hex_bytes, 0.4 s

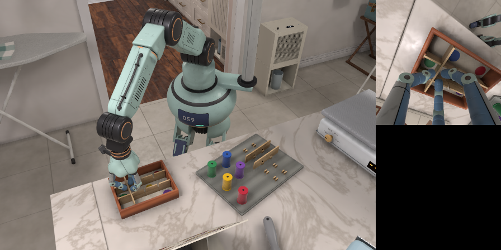R -205 825 662, 2 100 1, 91 -2 41, 14, tips 0 -16 146, 12 8 146, -12 8 146. Base. Camera 882, -1 65 76, 100 2 0

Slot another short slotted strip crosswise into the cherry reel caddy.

7F87FA793800800800E278008008008008008007F48007FE800800800
